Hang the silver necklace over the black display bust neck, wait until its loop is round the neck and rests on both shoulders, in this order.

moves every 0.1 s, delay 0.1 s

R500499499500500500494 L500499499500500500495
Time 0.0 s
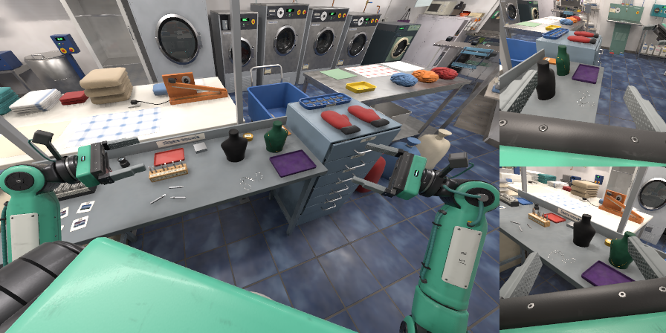C546 R577587337418507557551464578110e605648241 L423580338586507551551508414110e380641243

R495502500498502500500 L504502500499500501500
R487507503495504499490 L509507502498500503487
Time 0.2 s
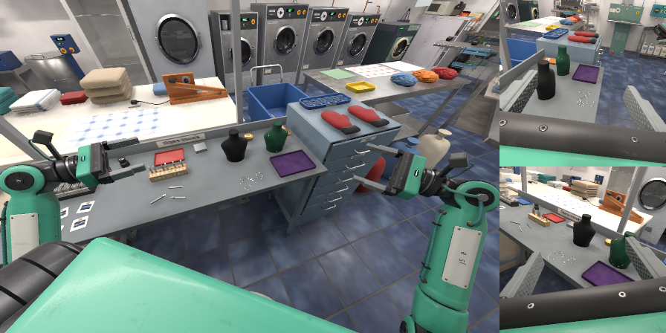C546 R576587337418508557552465578104e605648241 L423580338586507551551508414105e380641243

R478514507492507497500 L514513504497499504500
R469519511489510496490e490505499 L519517506496499506491
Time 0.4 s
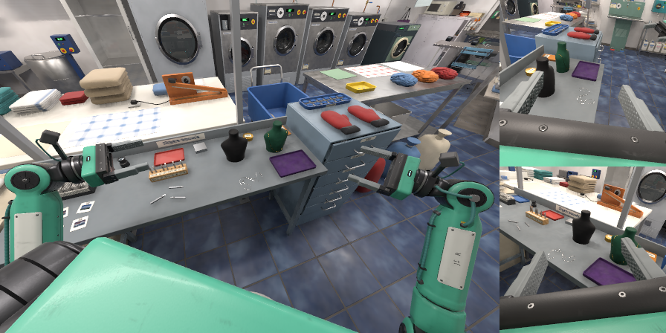C546 R571590339421513561555468578094e604648240 L426583339585511551551507414096e379640243

R465521512487511497500e486506503 L523520507495499507500
R463522512486512497490e485505507 L523520508494499507491
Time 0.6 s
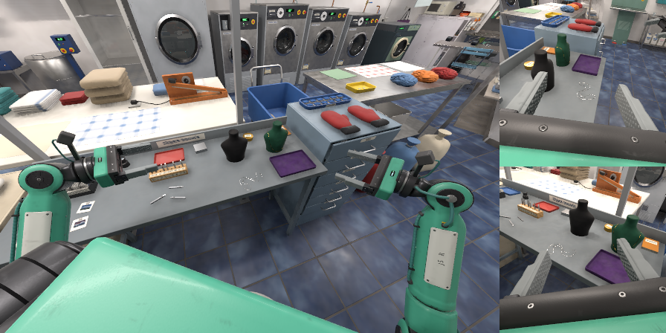C546 R564595342427521565560474576084e601650241 L431588341584517551551506414087e377639243

R464523513486512496500e483505510 L523521508494499507500
R464522512487512496490e479504514 L524521507495499507491
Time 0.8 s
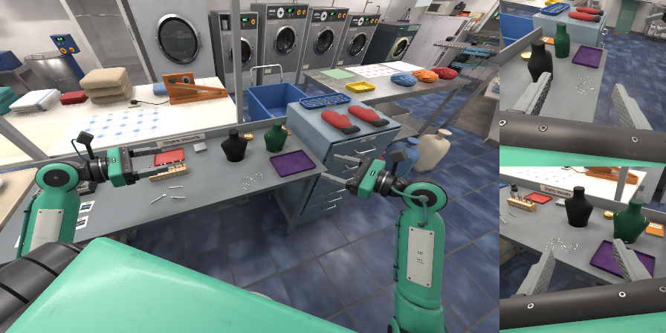C546 R556600345434530569566480572074e597651243 L436592343583524551551505414078e375637245

R464522512487512496500e476504517 L524521507495499507500
R464522512486512496489e473503520 L523520507495499507491
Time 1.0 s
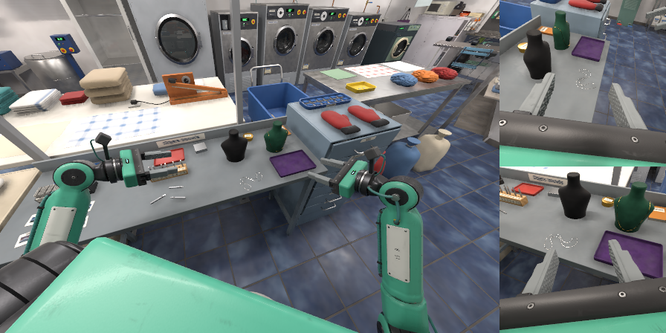C546 R548604348441538571572485568064e592652246 L441597345581530550552504414069e373636247

R465522512486512496500e470501521 L523520508494499507500
R465523512486511496490e468500521 L523520508494499507491
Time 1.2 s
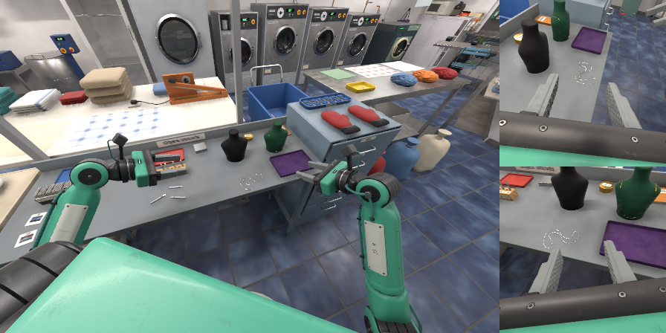C546 R540609350449547572578490562053e586652250 L446602347579536549552503415060e371634250

R465523512486511496500e466499522 L523521507495499508500
R465523512486512496490e470496523 L524521507495499508490
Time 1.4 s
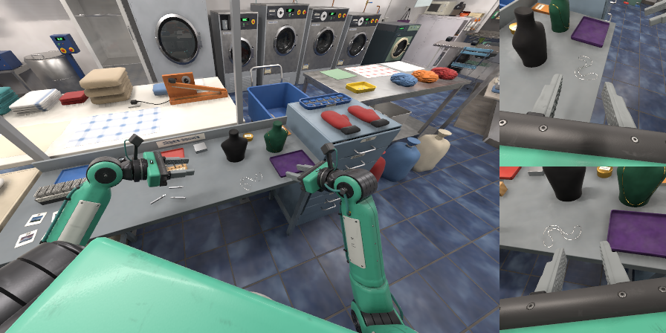C546 R532615353456556570582494557043e578652255 L451607349576543548552503415051e369632254

R465522512487512496500e487490527 L524520507494499507500
R464522512487512496490e502483532 L524520508494498507492
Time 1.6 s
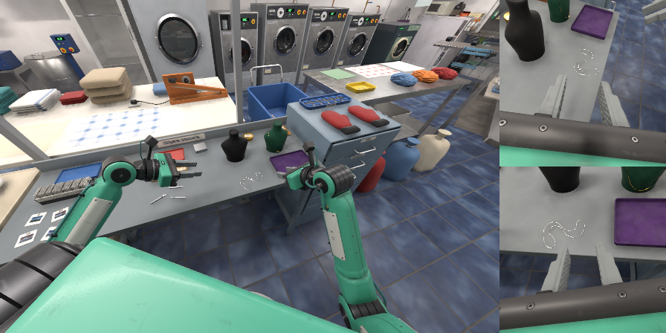C546 R524620356464564568587496549033e575650260 L457611351574549547553502415041e369630260

R466522512486511497500e506478537 L524520508495499507500
R466522511486511497495e503474539 L523520507495499507495e512505528
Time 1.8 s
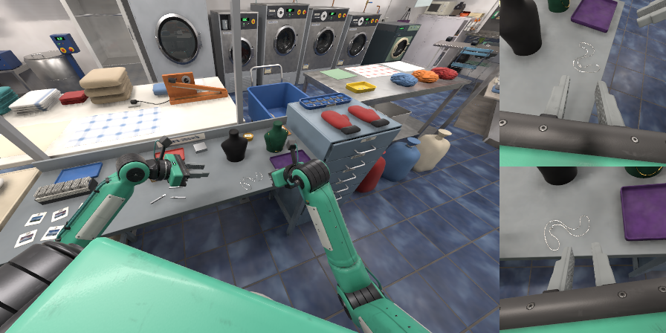C546 R516625359472572563591499542023e576646268 L462616353571554545554501416033e369630266

R471518509489510497500e501476534 L519517506496499506500e522516522
R479513506492507498500e499480526 L514512504497499504500e528521515
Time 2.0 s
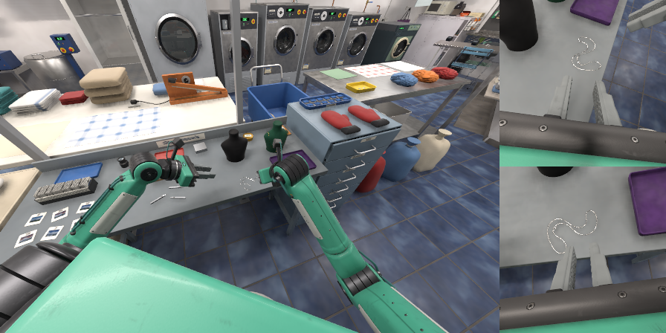C546 R509629361479578559594499534018e576640275 L466620355568559544554501416028e374633271

R489507503495504499500e499488516 L509506501498500503500e521517509
R496501500e499494507 L505501499
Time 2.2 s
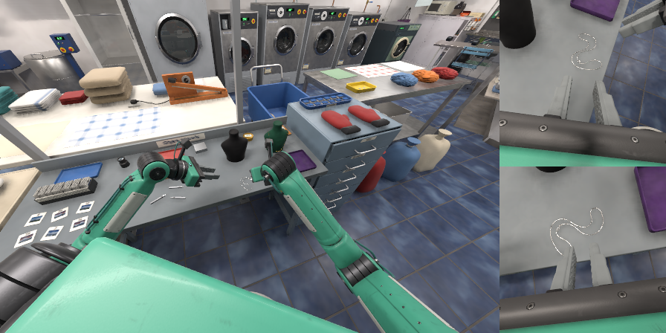C546 R507631362482581556595500531018e576637279 L468622355566561543555500416028e378637273

hold
hold
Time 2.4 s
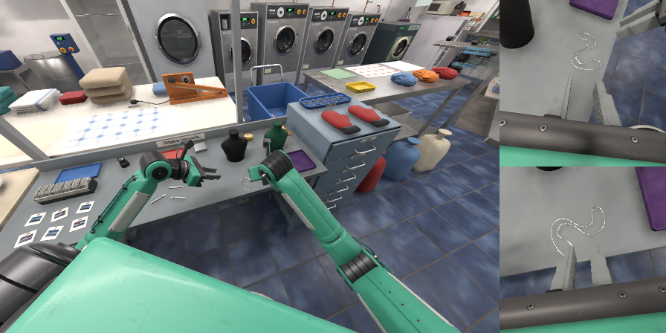C546 R506631362482581556595500531018e576637279 L468622355566562543554500416028e379637273

hold
hold
hold
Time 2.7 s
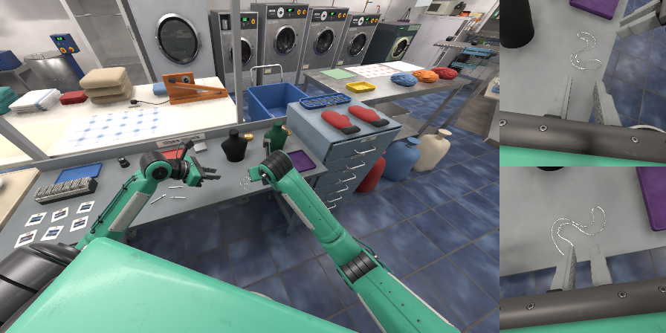C546 R506631362482581556595500531018e576637279 L468622355566562543554500416028e379637273

R502499498 L501498498
hold
hold
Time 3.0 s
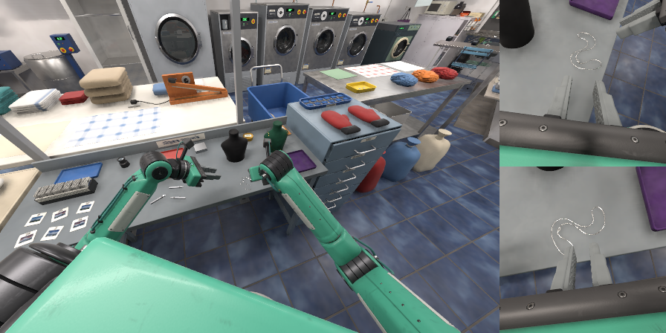C546 R507631362482581556595500531018e576637279 L468622355566562543554500416028e379637273

hold
R501502503496501499500e500494508
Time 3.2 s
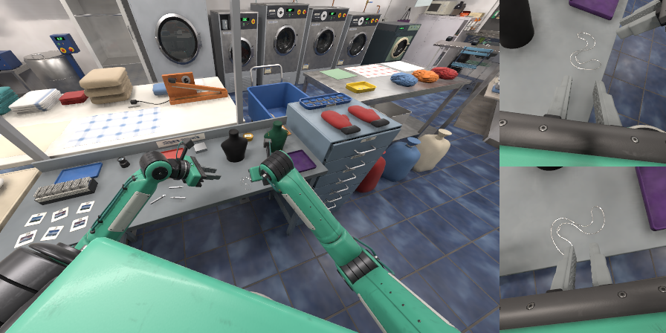C546 R507631362482581556595500531018e576637279 L468622355566562543554500416028e379637273

R503506508492501498500e501487515
R505511513489501497500e503480521
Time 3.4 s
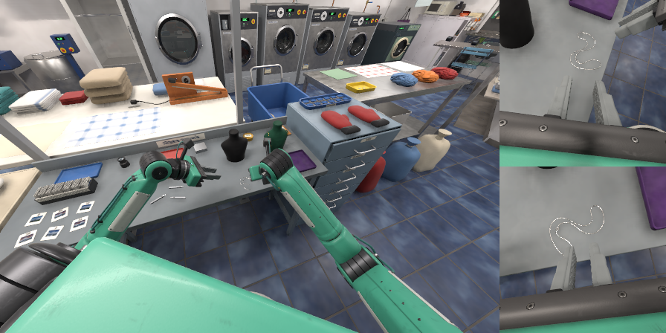C546 R507633364484584551595500530018e576634282 L468622355566562543554500416028e379637273

R506514516486502497500e502474525
R507515517484502496500e500470527
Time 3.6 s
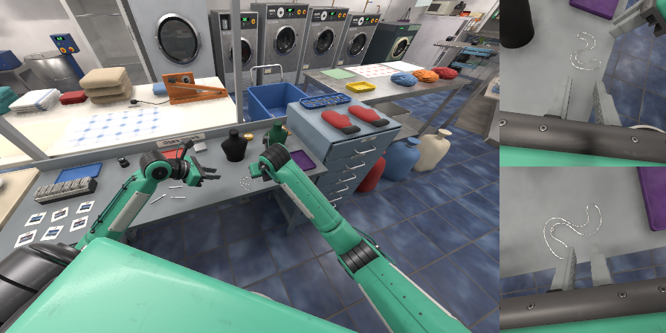C546 R508636368487589543596501529018e577629287 L468622355566562543554500416028e379637273

R507515517483502496500e497469527
R507515517483502496500e494468526
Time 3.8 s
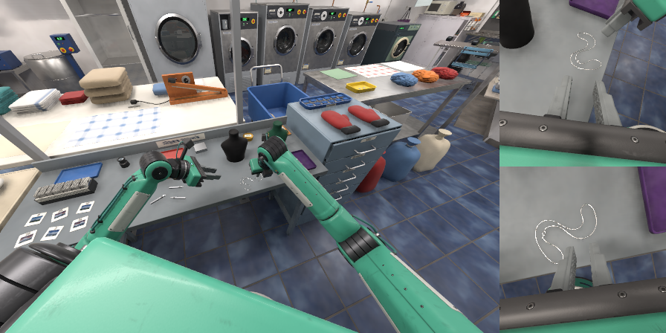C546 R509640372491595531596501527018e576623293 L468622355566562543554500416028e379637273

R506514517484502496500e490468524
R507514517485502496500e485468523
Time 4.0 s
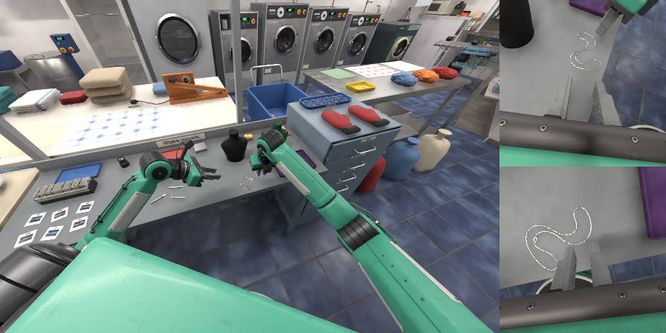C546 R511643376494598519597501526018e574616298 L468622355566562543554500416028e379637273

R507514515485502496500e479471520
R506510512488502497500e480476515
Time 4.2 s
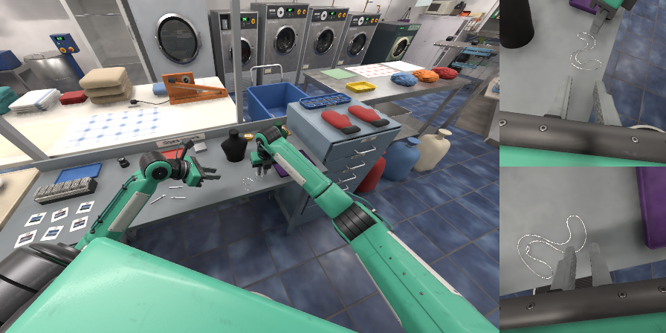C546 R512647380498600507597500524018e570609302 L468622355566562543554500416028e379637273

R504506507492502498500e485481511
R502502503
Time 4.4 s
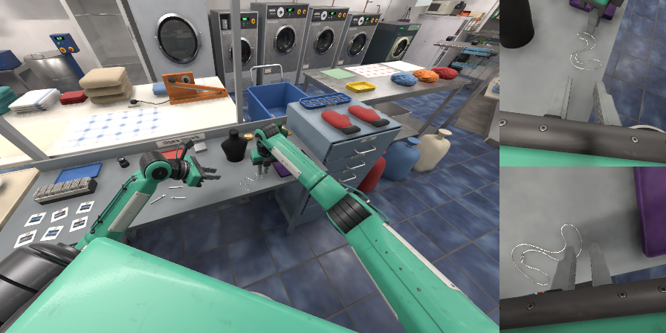C547 R513649381500600500597500523018e567605305 L468622355566562543554500416028e379637273

R501500500
hold
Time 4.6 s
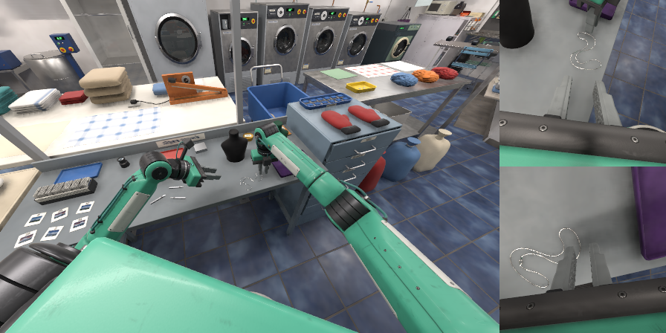C546 R513649382500600500597500522018e566605305 L468622355566562543554500416028e379637273

R501499499500500500500
hold
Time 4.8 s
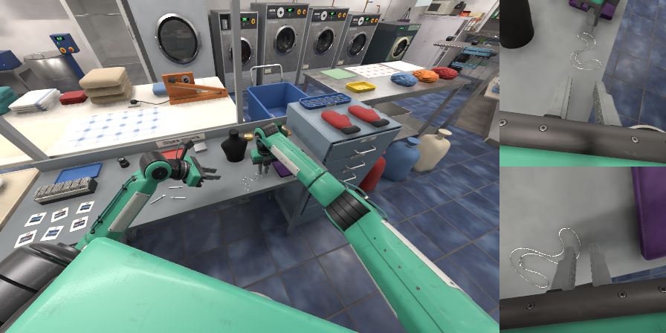C546 R513649382500600500597500522018e566605305 L468622355566562543554500416028e379637273

hold
hold
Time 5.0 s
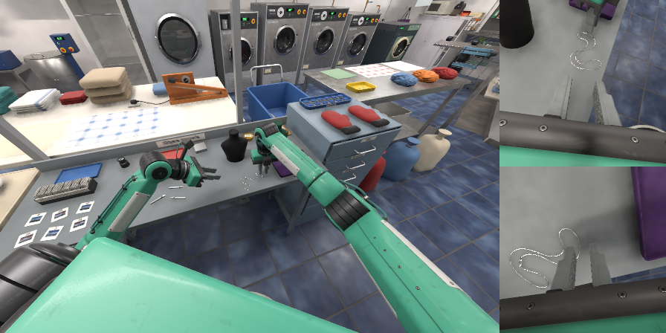C546 R513649382500600500597500522018e566605305 L468622355566562543554500416028e379637273

hold
R501498498
hold
R500499498
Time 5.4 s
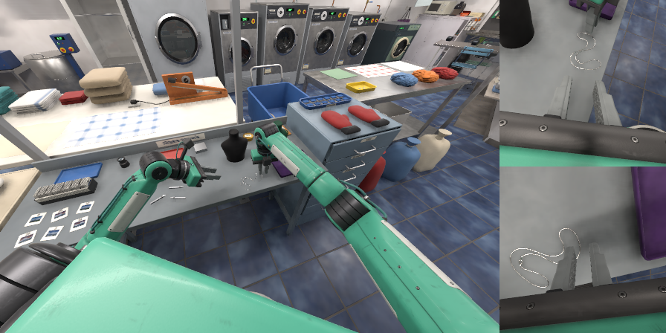C546 R513649382500600500597500522018e567605305 L468622355566562543554500416028e379637273

hold
hold
hold
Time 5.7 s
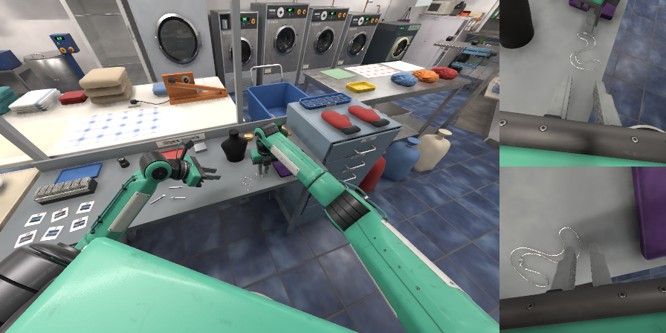C546 R513649382500600500597500522018e566605305 L468622355566562543554500416028e379637273

R501505499
R501511499
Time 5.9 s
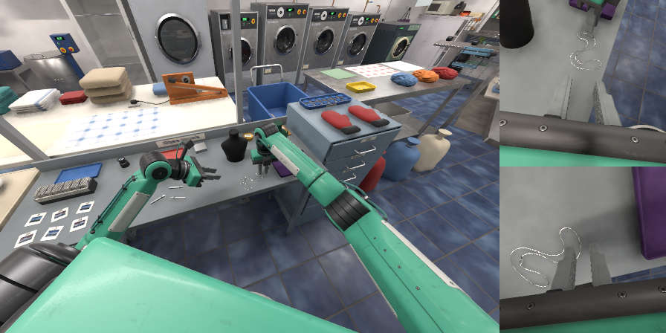C546 R513650382500600500597500522018e566605305 L468622355566562543554500416028e379637273

R501512499
R501509499
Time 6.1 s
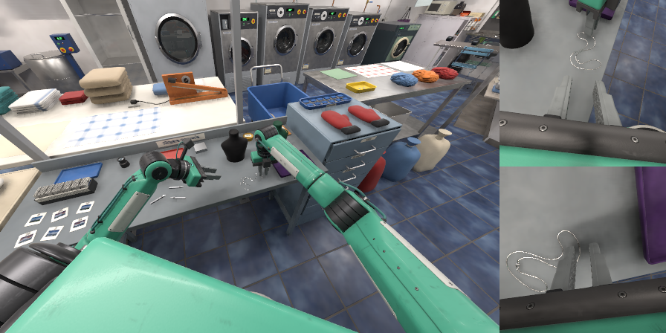C546 R513653382500600500597500522018e566606305 L468622355566562543554500416028e379637273

R501507498
R501506498
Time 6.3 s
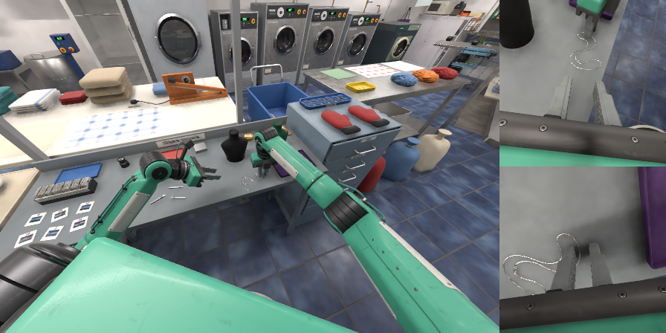C546 R513654382500600500597500522018e566606304 L468622355566562543554500416028e379637273

hold
hold
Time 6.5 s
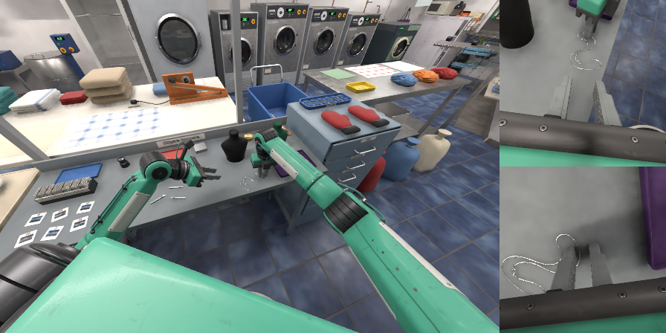C546 R513654382500600500597500522018e566606305 L468622355566562543554501416028e379637273

hold
R501503499500500500497
R501503499500500500496
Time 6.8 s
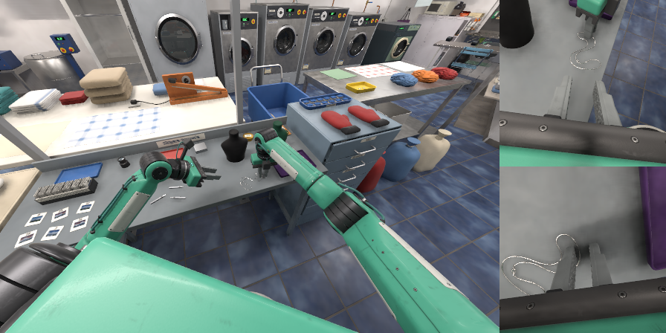C546 R513654382500600500597500522018e566606305 L468622355566562543554500416028e379637273

hold
R499503498499500501497
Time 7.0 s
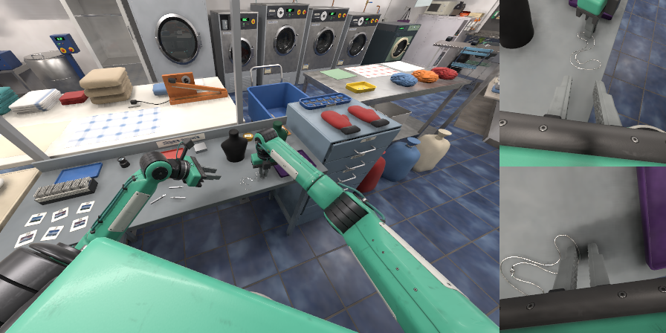C546 R513654382501600501597499522014e566606305 L468622355566562543554500416028e379637273

hold
R500503498500500501497
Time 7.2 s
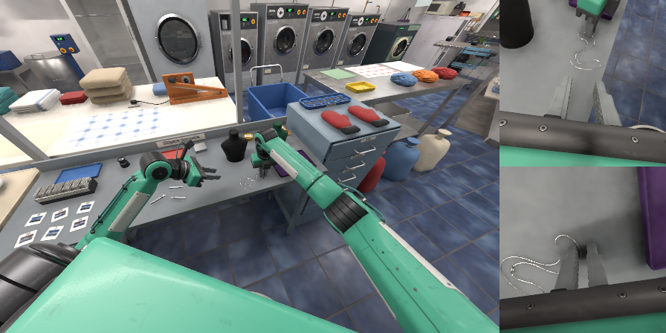C546 R513654382500600500598500522012e566606305 L468622355566562543554500416028e379637273

hold
R499503498499499500497
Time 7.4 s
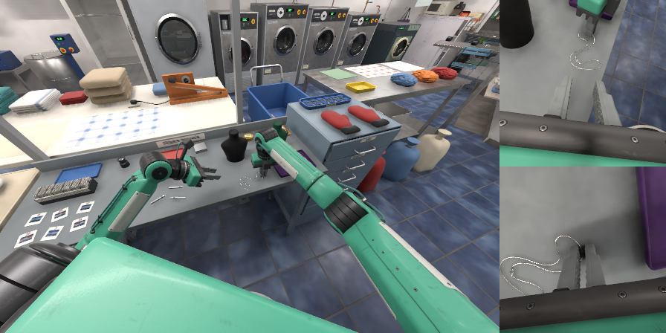C546 R513654382500600501598500522008e566607305 L468622355566562543554500416028e379637273

hold
hold
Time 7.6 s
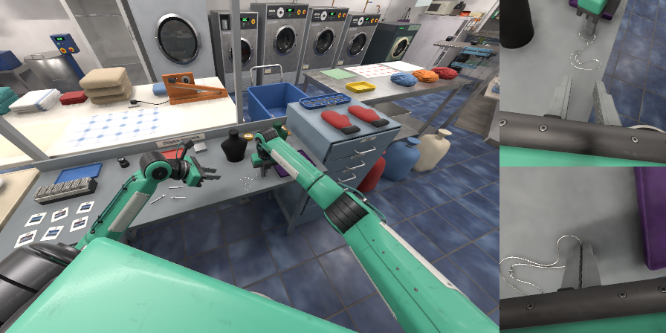C546 R514654382501600500597499523001e566606305 L468622355566562543554500416028e379637273

R497497498501499502500
R496487497504498503500
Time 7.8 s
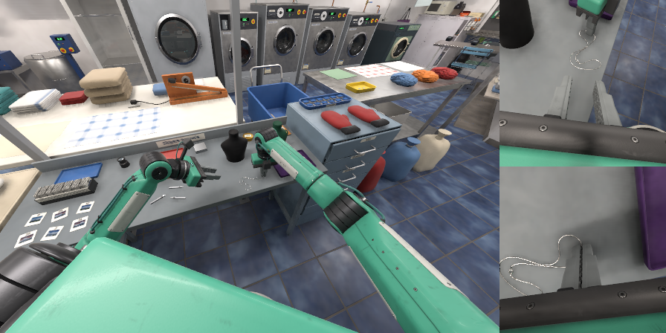C546 R513654382501600500597499523001e566606305 L468622355566562543554500416028e379637273

R496471497507497503500 L502499500
R496457497510495504500 L506499501500500500500e511507505
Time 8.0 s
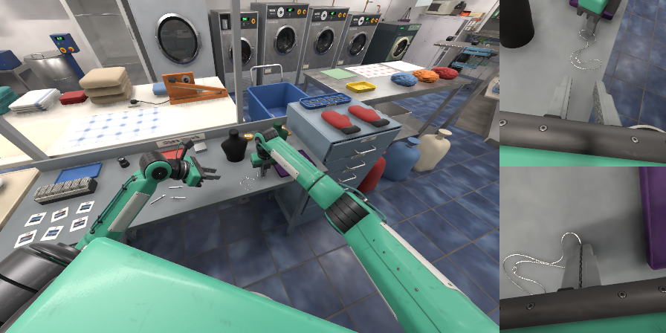C547 R513651381498600504597501525001e570607304 L468622355566562543554500416028e379637273

R494452497513494506500 L509500505e521514509
R493453496514493506500 L513501509499500501500e529517513
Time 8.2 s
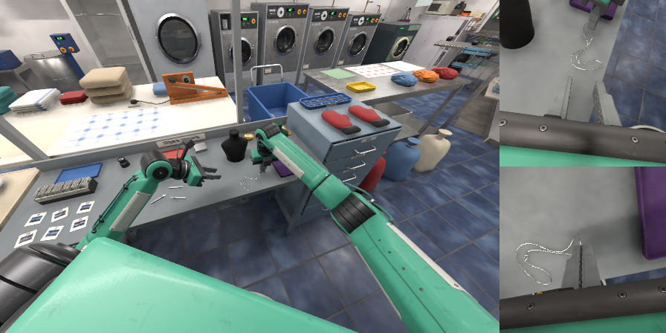C546 R511641381495599512596502529001e575606304 L469622356566562543554500416028e383640275

R492454496514492506500 L515502511e534517515
R492454496514492506500 L515502512e536517514
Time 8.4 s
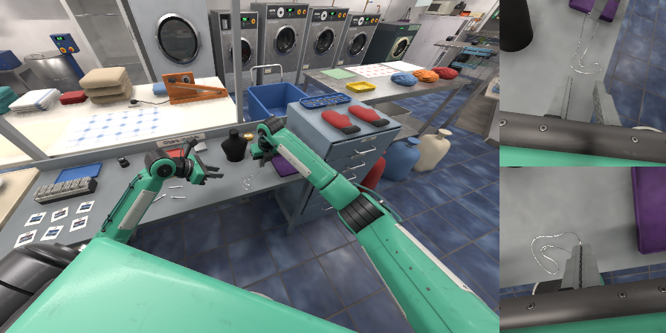C546 R509631380489597522594503534001e578606303 L472623359566562542554500416028e390644278

R492455495514493506500 L516502511500500501500e536516513
R492454495514493506500e510498498 L516502511e537513514
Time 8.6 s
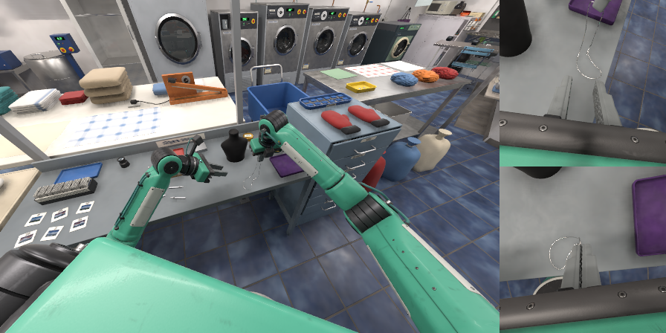C546 R507621380483593531592503540001e581605303 L475623361566563542554500416028e398647280

R493455496514493506500e509497499 L517502513499500501500e541512513
R494456496514493506500e509495500 L520503516e549513514
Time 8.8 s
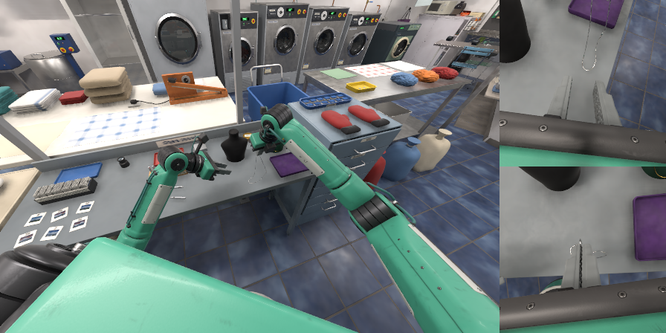C546 R506611379477589540589502545001e583604303 L478624364565563542554500416028e406650283

R496459497512494505500e508494501 L523503518500500501500e546509515
R498464497509495504500 L525504520e533502517
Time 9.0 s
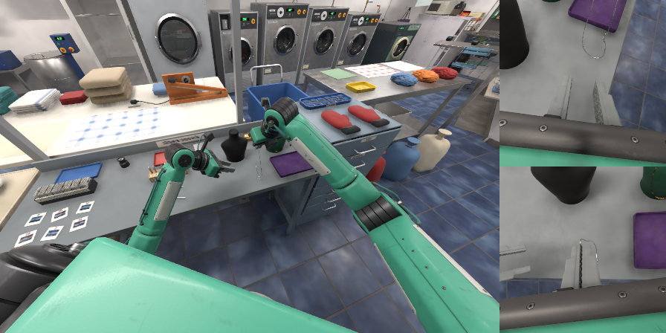C546 R504602378472583548587501550001e585603303 L483625368565564541554499416028e416652286

R499469498507496503500 L523503519e527499515
R499476499505497502500 L519502516e531501510
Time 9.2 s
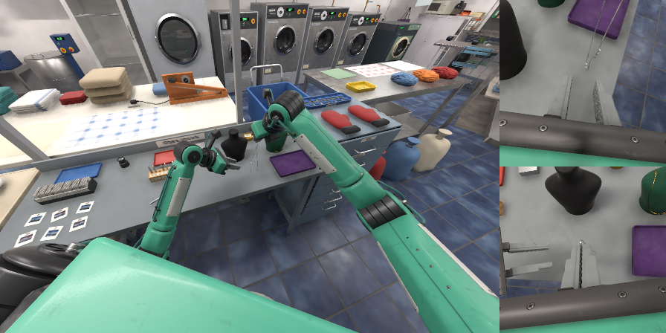C546 R504595378468579551585501553001e586601303 L488626373565564541554500416028e422652289

R500485498503498502500 L513501509e527502506
R501492498 L506500503
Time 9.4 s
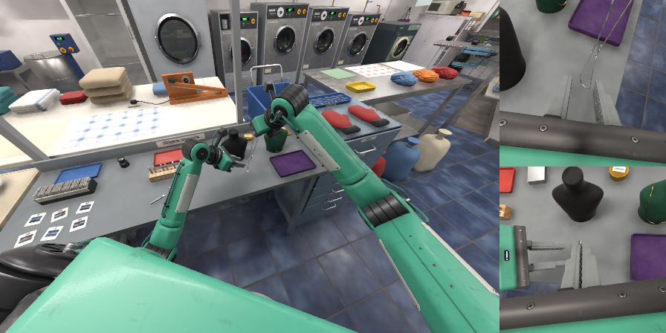C546 R503591378466577553584500554001e586600304 L492626376565564541554500416028e428653290

hold
hold
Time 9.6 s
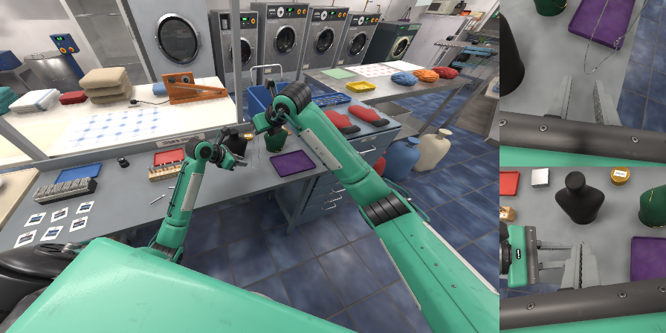C546 R504590378465577553584500555001e586600304 L492627377565564541554500416028e428653290

hold
L501499499
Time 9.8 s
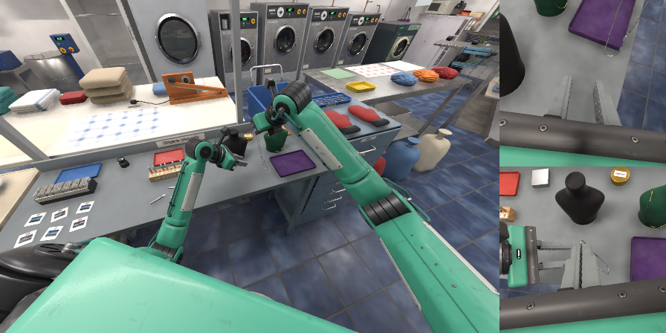C546 R504590378465577553584500555001e587600304 L492627377565564542554500416028e428653290

hold
hold
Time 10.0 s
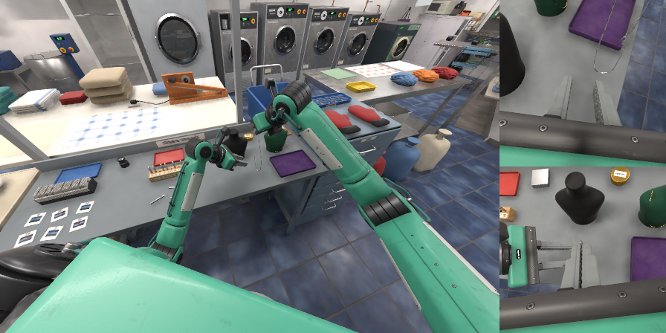C546 R504590378465577553584500555001e586600304 L492627377565564542554500416028e428653290

hold
hold
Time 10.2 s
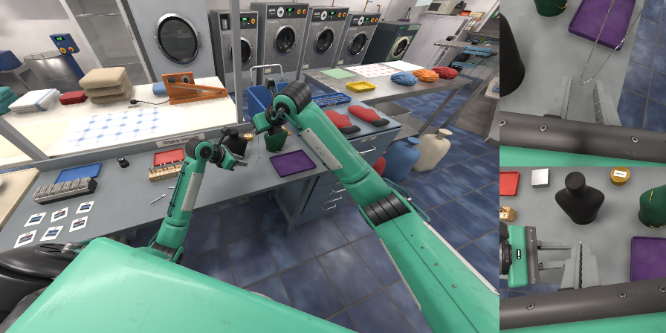C546 R504590378465577553584500555001e586600304 L492627377565564542554500416028e428653290

hold
hold
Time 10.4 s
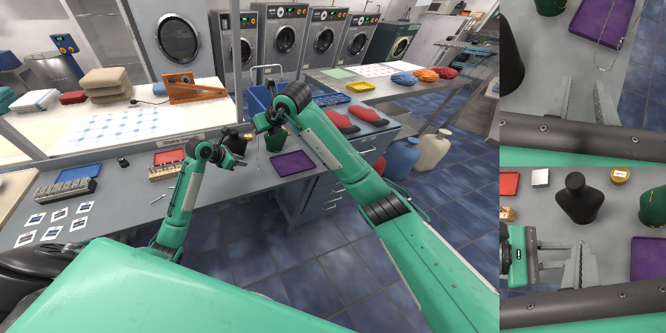C546 R504590378465577553584500555001e586600304 L492627377565564542554500416028e428653290

hold
hold
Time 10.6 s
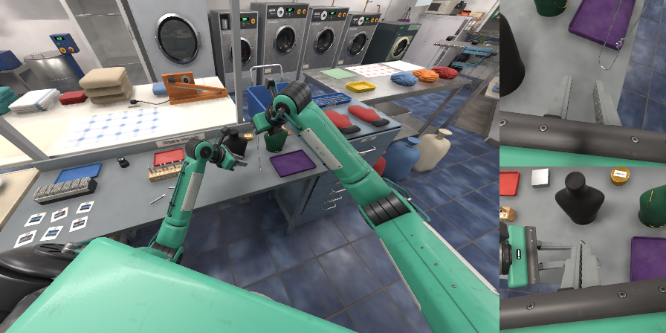C546 R504590378465577553584500555001e586600304 L492627377565564542554500416028e428653290

hold
hold
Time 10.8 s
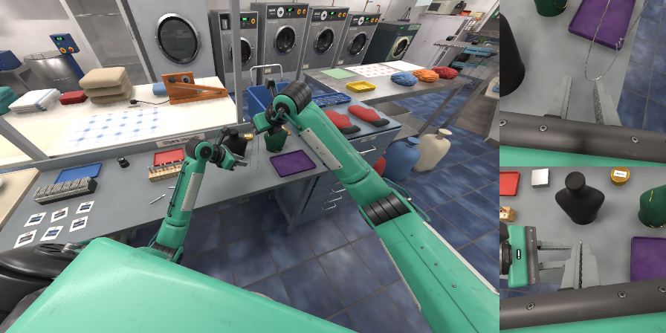C546 R504590378465577553584500555001e586600304 L492627377565564542554500416028e428653290

hold
hold
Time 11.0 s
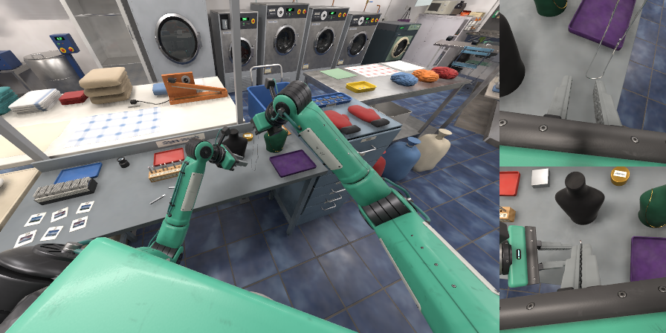C546 R504590378465577553584500555001e586600304 L492627377565564542554500416028e428653290

hold
hold
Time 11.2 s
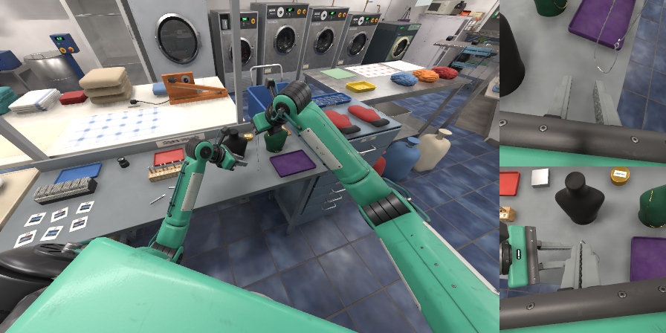C546 R504590378465577553584500555001e586600304 L492627377565564542554500416028e428653290

hold
hold
